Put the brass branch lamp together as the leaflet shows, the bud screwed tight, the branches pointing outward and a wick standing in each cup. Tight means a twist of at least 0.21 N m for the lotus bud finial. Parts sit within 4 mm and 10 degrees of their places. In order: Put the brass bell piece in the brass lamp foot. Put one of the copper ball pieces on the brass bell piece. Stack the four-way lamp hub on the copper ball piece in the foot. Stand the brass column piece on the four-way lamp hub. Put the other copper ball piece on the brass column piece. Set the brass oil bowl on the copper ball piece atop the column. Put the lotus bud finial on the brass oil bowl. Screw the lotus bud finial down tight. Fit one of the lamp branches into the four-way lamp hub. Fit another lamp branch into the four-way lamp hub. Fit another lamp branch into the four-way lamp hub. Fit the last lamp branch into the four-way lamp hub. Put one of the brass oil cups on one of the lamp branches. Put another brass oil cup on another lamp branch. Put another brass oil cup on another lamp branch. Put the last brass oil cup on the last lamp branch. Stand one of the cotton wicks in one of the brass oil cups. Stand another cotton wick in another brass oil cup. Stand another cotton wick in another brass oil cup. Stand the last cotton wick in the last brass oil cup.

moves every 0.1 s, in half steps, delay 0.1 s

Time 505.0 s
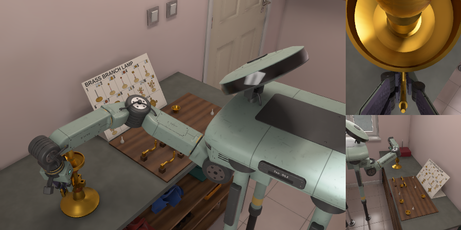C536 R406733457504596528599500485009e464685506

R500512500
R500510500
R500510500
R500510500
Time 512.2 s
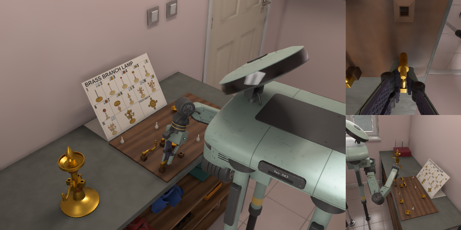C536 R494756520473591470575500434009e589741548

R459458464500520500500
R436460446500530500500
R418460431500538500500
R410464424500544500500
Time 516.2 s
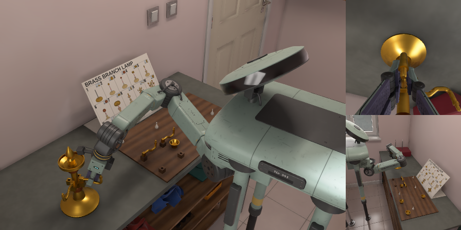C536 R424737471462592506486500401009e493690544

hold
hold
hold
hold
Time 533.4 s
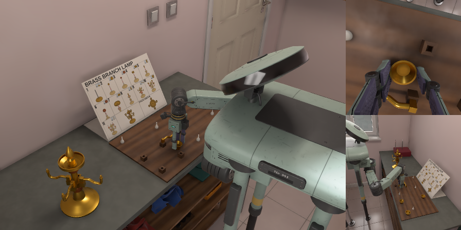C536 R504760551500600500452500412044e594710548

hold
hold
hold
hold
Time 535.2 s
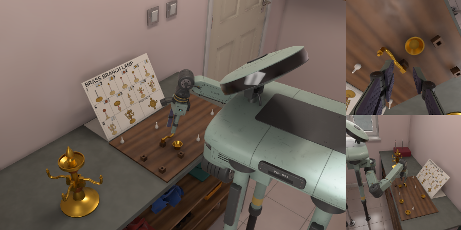C536 R498742557477597493528500404028e594718548

R483498517494440518500
R484502516493442516500e486504509
R488508513492450512500e494478505
R492512512492460509500e494486505
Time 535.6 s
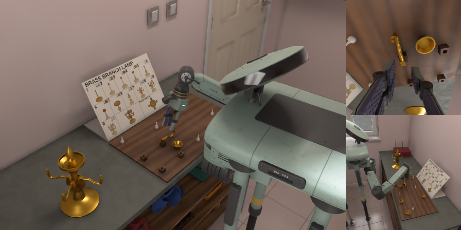C536 R495742560472593476565500424028e591721550

R494518508495472507500e488508507
R495522504498484504500e491518505
R498516501e500514500
Re502502499
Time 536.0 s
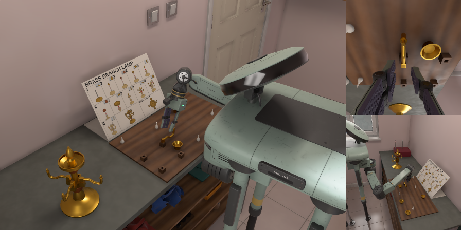C536 R494746562473591470575500434028e589723551

hold
hold
R500516500
R500532500500498500500
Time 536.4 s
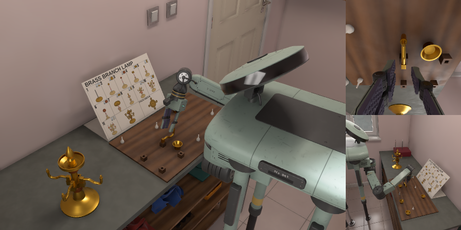C536 R494747562473592470575500434028e589723551

R500550500
R500560500
R500552500500500500500
R500534500
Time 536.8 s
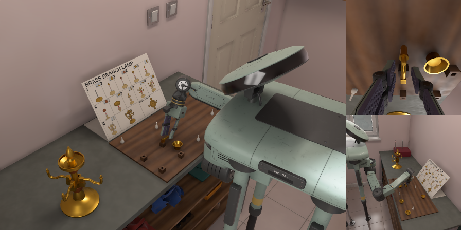C536 R494758562473591469576500435028e590730549

R500516500
R500504500
hold
R500500500500500500472
hold
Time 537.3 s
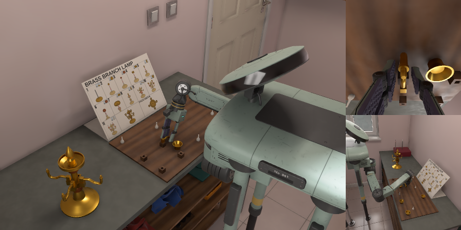C536 R494761562473591469576500435028e591731549

hold
hold
hold
hold
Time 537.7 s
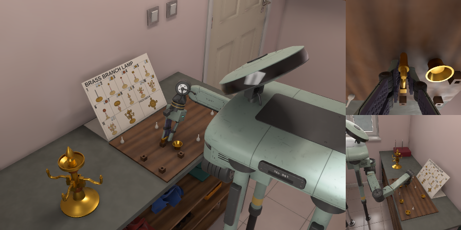C536 R494761562473591469576500435009e591731549

hold
hold
hold
hold
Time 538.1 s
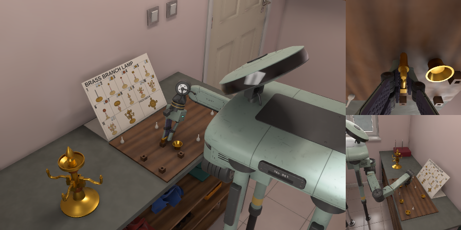C536 R494761562473591469576500435009e591731549

R500484500
R500468500
R493460495
R484460487500496500500
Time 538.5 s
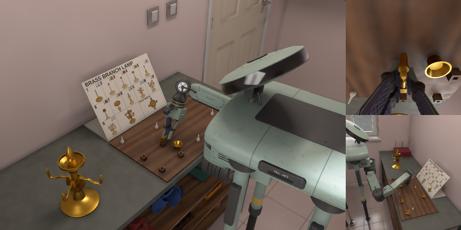C536 R493756562473591470576500435009e590728550

R460462471500492500500
R437466453500488500500
R416466437500482500500
R407470430500480500500
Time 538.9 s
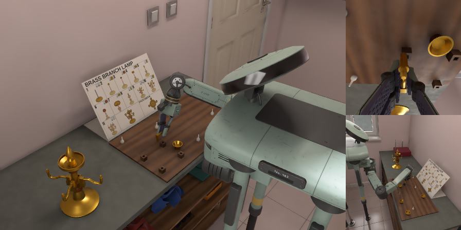C536 R483748554476592468580500440009e579722557

R400474428500480500500
R401476429500482500500
R403476428500482500500
R400476425501480502500
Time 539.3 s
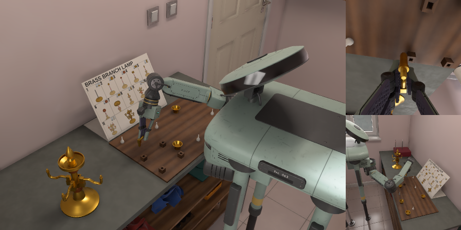C536 R462742538482592465588499453009e555715564

R401476426501480502500
R401476426501482502500
R401476426500482500500
R401478426500480500500
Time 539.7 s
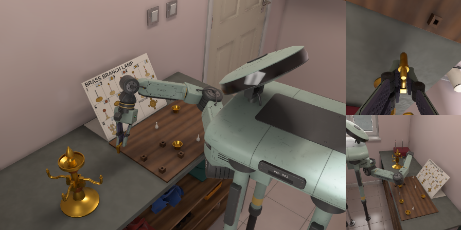C536 R440737521488592464594500467009e528708563

R403480425500480503500
R404480424500482503500
R415484427501486502500
R432490435501488502500
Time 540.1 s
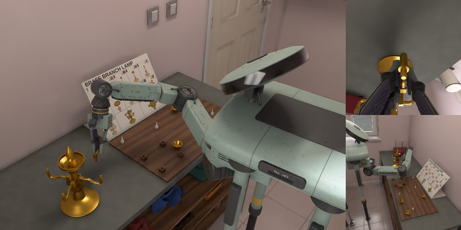C536 R420732504494592462598499481009e502703554

R455496449501492502500
R475500464
R490500482
hold
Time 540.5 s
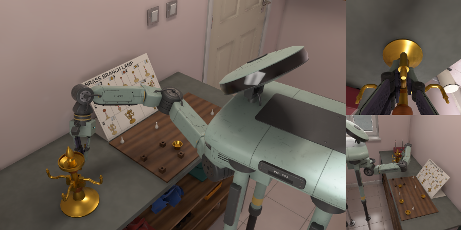C536 R411732493495593463599500486009e494702549

hold
hold
R500500500
R499500496
R498500491
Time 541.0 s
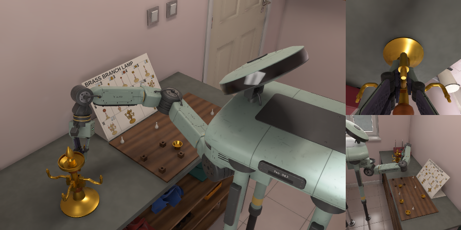C536 R411732493495593463599500486009e494702549

R499500490
R499500490
R498500488500498500500
R497500490
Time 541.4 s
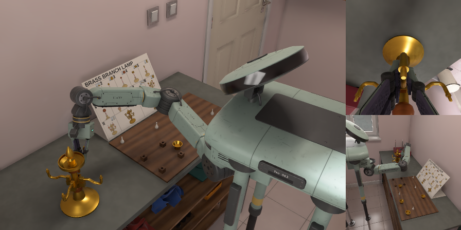C536 R411732491495593463599500486009e493702548

R497500490
R499502490
R499504493501500502500
R499508496
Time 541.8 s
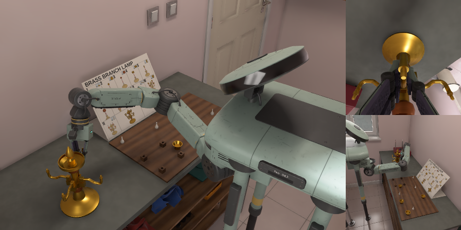C536 R410732489495593463599500487009e492702548

R500510497
R500512500
R501510502
R501510502
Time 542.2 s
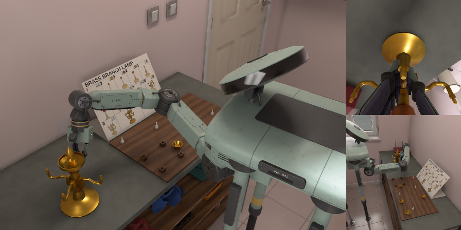C536 R410735488495593463599500487009e492703548

R500510500
R498510501
R498510501
R501510502
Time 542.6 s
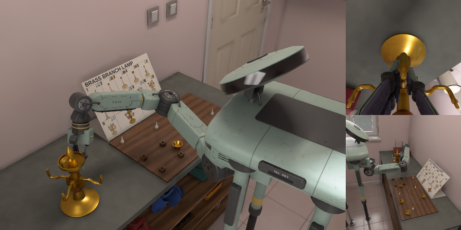C536 R410737488495593463599500487009e492704549

R501506502
hold
hold
R500502500502500499519
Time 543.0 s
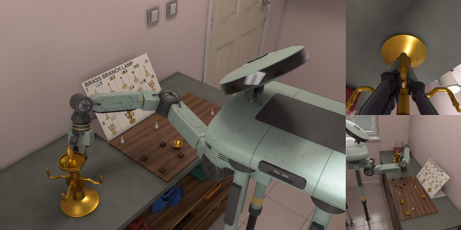C536 R410738488494593463599501486009e492705549

hold
hold
R500500500
hold
